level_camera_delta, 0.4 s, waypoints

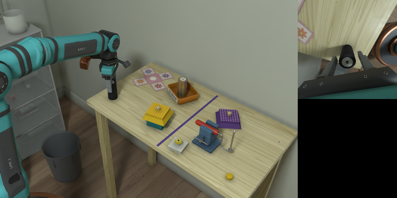R -176 829 1148, 0 100 0, -18 0 -98, 64. Camera 902, 0 62 78, 100 1 0

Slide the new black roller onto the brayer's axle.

R499499500500500500472
